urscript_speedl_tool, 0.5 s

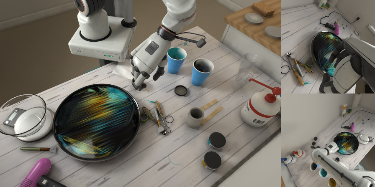R 46 581 488, -1 100 6, -75 3 -65, 22, tips 23 35 155, 24 95 157, 9 62 105, -14 57 94, -30 56 85. Camera 745, 2 80 60, 100 -2 0

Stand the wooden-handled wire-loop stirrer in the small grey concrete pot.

speedl(in_tool([0.049, -0.084, 0.138, -0.11, 0.26, 0.62]), a=5)
rq_move(221)
set_thumb([-0.001, 0.005, -0.003])
set_index([0.002, 0.000, -0.001])
set_middle([0.000, 0.000, -0.001])
set_ring([-0.002, 0.000, 0.000])
set_little([-0.001, 0.000, 0.002])
